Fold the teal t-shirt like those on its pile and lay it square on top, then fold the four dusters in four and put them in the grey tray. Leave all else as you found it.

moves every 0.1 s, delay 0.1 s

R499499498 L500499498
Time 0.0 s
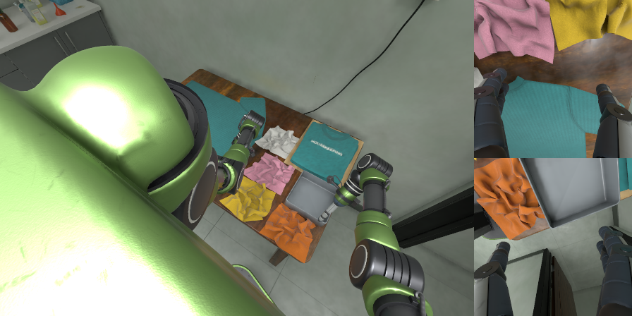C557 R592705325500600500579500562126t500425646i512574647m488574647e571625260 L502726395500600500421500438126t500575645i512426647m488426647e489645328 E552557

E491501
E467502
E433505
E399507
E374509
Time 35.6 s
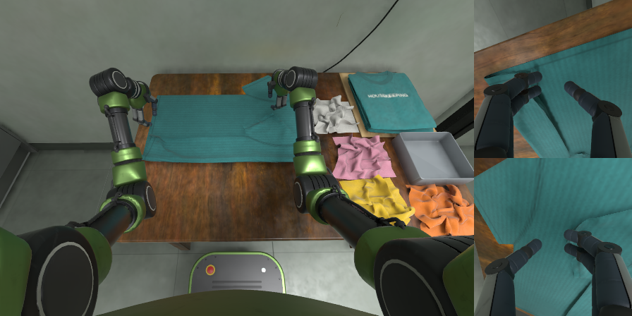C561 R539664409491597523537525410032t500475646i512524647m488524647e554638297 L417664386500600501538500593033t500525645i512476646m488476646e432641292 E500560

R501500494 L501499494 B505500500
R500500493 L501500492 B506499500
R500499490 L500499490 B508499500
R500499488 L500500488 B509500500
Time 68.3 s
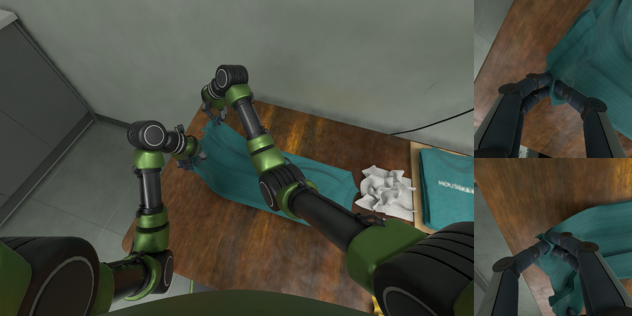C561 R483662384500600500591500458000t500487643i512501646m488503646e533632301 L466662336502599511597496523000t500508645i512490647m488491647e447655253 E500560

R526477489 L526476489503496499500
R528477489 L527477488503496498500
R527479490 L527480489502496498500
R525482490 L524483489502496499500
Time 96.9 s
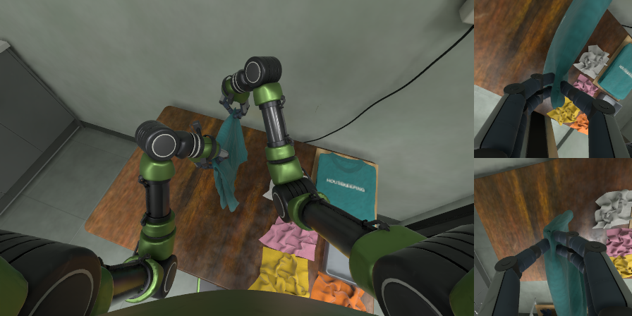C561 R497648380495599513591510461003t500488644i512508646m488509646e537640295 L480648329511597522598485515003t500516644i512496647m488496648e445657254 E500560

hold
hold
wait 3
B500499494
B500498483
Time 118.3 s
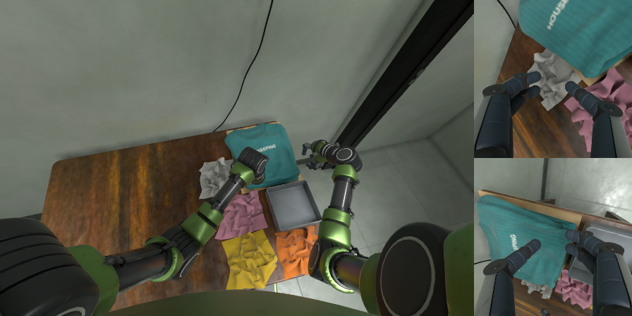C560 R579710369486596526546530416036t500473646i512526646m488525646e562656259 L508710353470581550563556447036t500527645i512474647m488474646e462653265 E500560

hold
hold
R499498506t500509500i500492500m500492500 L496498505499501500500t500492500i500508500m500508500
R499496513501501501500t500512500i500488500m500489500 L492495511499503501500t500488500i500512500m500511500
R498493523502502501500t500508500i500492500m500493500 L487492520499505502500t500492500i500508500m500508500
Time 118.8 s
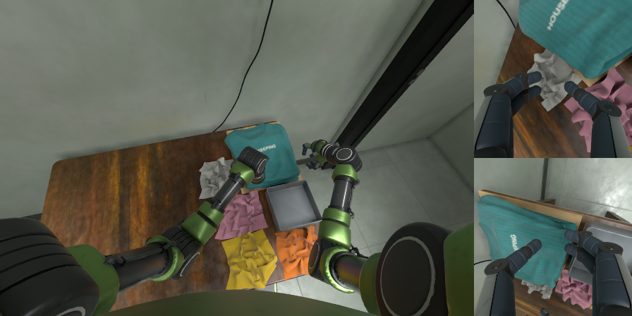C560 R579710369486595526546530416029t500477646i512523647m488522647e563656259 L508710354470582549563556446029t500523645i512477647m488477646e462653265 E500560

R498491530503503502500t500508497i500494498m500494498 L483490528500507502500t500493498i500506498m500505499
R498488538504504502500t500502500i500497500m500497500 L480487535500508503500t500497500i500503500m500502500
R498486543505505502500t500507498i500495499m500495499 L477485540500509503500t500494498i500505499m500504499
R498485547505506502500t500514495i500489497m500489497 L475483542499510504500t500487495i500511497m500510497
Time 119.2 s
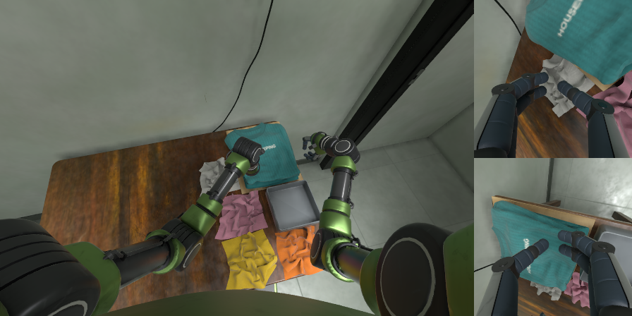C560 R579707381485594530542534416012t500486645i512515646m488514646e565654268 L502706364472581551556557441012t500514645i512486646m488485646e463651272 E500560

R498485548505506502500t500499501i500499501m500499501 L474483544499511504500t500499500i500501500m500501500
R498485548505506502500 L473482544500511504500t500495499i500505499m500505499
R498485548506505502500i500505502m500505502 L473483544500511504500t500508503i500495502m500497502
R498485548506505502500 L473483544500511504500t500506502
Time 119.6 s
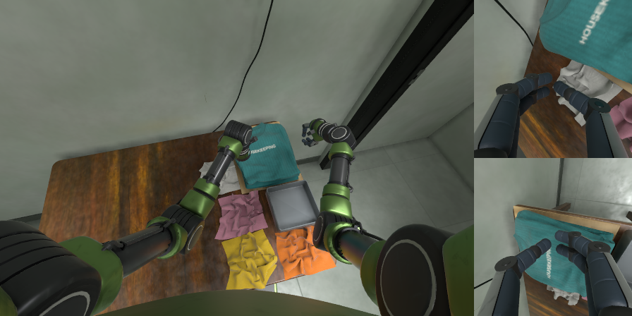C560 R579703395485592535537538415008t500487645i512512646m488512646e567651276 L495702376474580554548559435002t500509643i512491645m488489645e463649279 E500560

R498485548506505502500 L474483544500511503500
R498485549505506502500 L474483544500511503500m500498501
R498485549505506502500 L474483544500510504500
R497485549505506501500 L473482545501510504500
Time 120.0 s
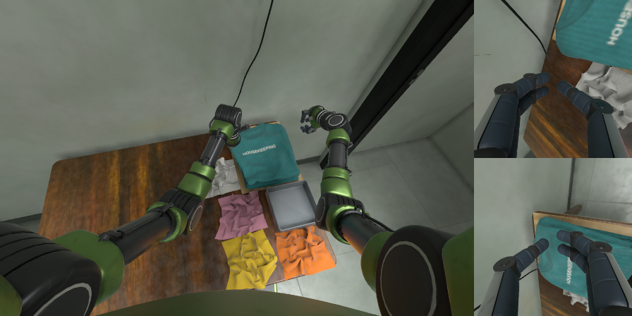C560 R578698412485590542530545416012t500485645i512514647m488514647e569644291 L486696392479580556536560429011t500515645i512487646m488487647e463642291 E500560

R498485547506506501500 L474483544501510504500
R498486544506505501500 L476484541501510503500
R498487539505505501500 L478485536501509503500
R498489532504504501500 L481487529501508502500
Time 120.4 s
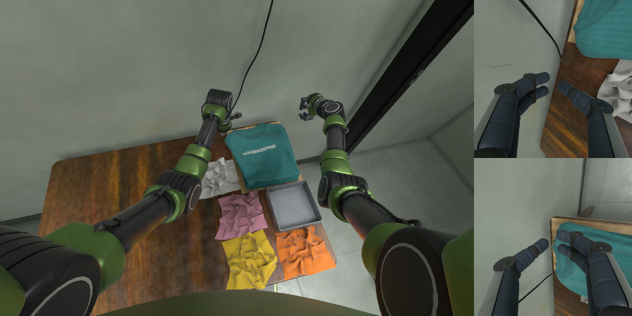C560 R578695427486587548524550417012t500485646i512514647m488514647e570635303 L479692406482578559526562426011t500515645i512487646m488486647e462635302 E500560

R499491524 L485490522501506502500
R499493514502502500500 L490493514
R499495507 L495496506500502501500
hold
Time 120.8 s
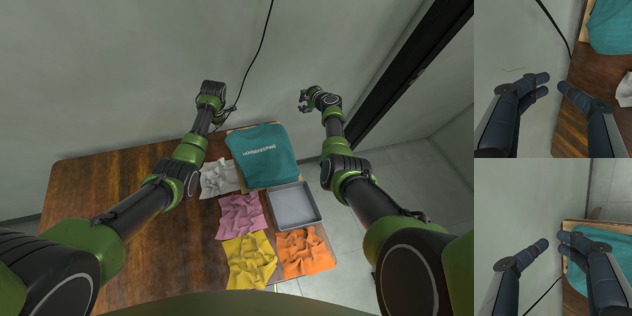C560 R578693434487586550522552417012t500485646i512514647m488514647e571629309 L475689412483578561521563425011t500515645i512487646m488486647e461632306 E500560

hold
hold
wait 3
R499497497
hold
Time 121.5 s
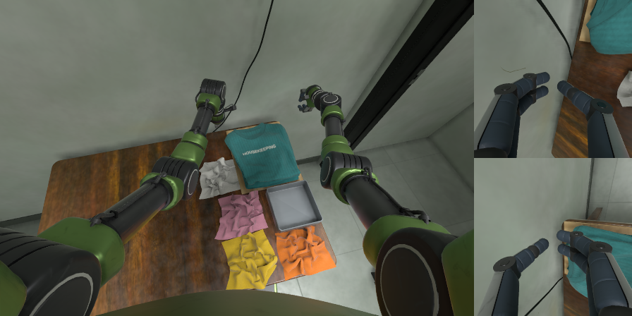C560 R577693434487585550522552417012t500485646i512514647m488514647e571628310 L475689412484578560520563425011t500515645i512487646m488486647e461631307 E500560

hold
hold
hold
R498499498 L499500499
R498503498e500503503 L499504499e500502503
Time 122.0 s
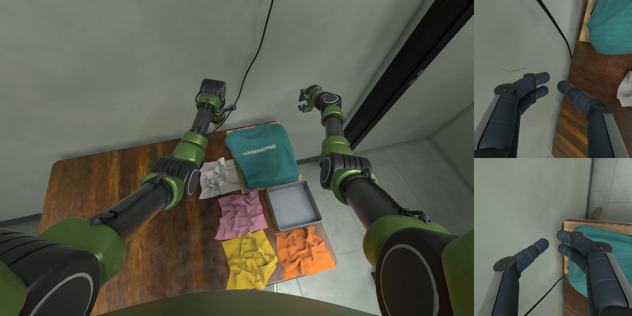C560 R577692434487585550522552417012t500485646i512514647m488514647e571629310 L475689412484578560520563425011t500515645i512487646m488486647e461631307 E500560

R498509498e500509503 L499510499e500509503
R499517498e500517502 L499518498e500517503
R499524498e501521503 L499525499e500522503
R499531498e501522505 L499532499e500525503
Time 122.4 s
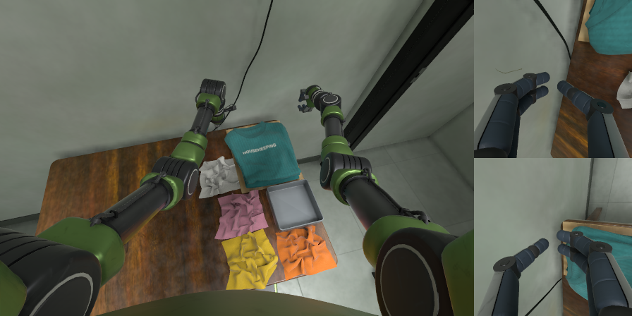C561 R574692428487585550521552417012t500485646i512514647m488514647e567628304 L472689407484578561520563425011t500515645i512487646m488486647e457630301 E500560

R499533498e501522506 L499534499e500526503
R499531498e501523505 L499532498e500526503
R499527498e501525503 L499528498e500526502
R499525498e501525503 L500527498e500526503
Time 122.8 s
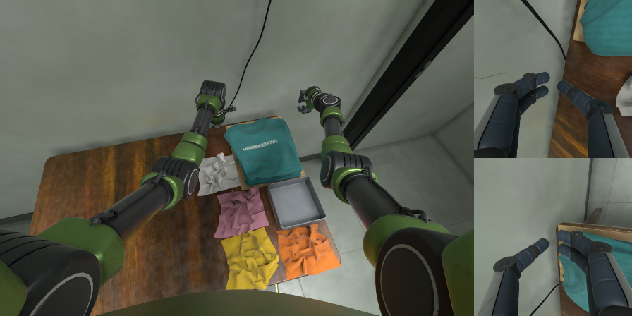C560 R579696431487585550521552417012t500485646i512514647m488514647e572630308 L477692410484578560520563425011t500515645i512487646m488486647e462632305 E500560

R499526497e501525503 L500527499e501526503
R499525498e501525503 L500527499e501525503
R499526498e501525503 L499527499e500526503
R499526498e501525503 L499527499e500526503
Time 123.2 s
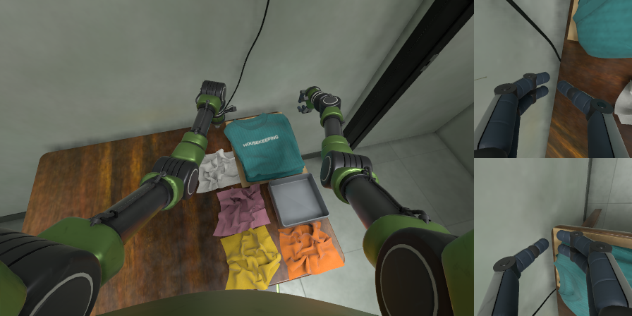C560 R580694434488585551521552417012t500485646i512514647m488514647e572628311 L477691414484578561519563424011t500515645i512487646m488486647e462631309 E500560

R499527498e501525503 L499528499e500526502
R499527498e501525503 L499528499e500526502
R499526498e501526503 L499527499e500526502
R499526498e501526502 L499527499e500526502
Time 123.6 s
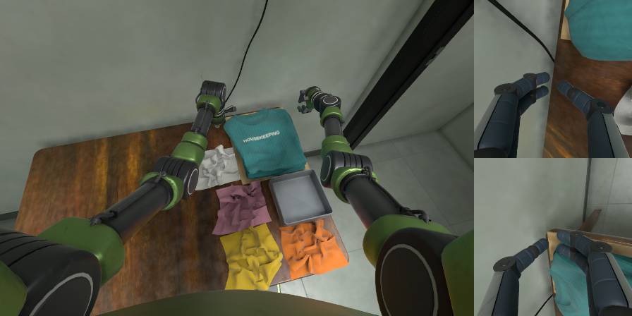C561 R578695434487585551521552417012t500485646i512514647m488514647e571629311 L475692413484578561520563425011t500515645i512487646m488486647e461632308 E500560

R499525498e500527502 L499526499e500526502
R499526498e501526502 L499527498e500527502
R499526498e501526502 L500527498e500527502
R499523498e500528501 L500525498e500527502
